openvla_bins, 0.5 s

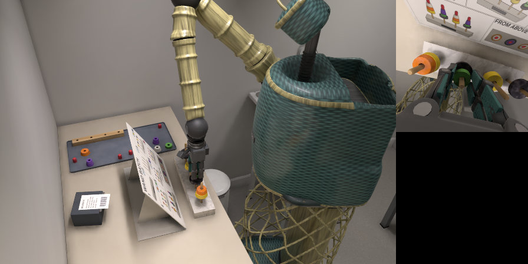R -9 164 1489, -1 79 61, -28 -59 75, 34. Base. Camera 2058, 1 -79 -61

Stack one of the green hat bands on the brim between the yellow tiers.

128 139 136 128 128 128 50 128 128 128
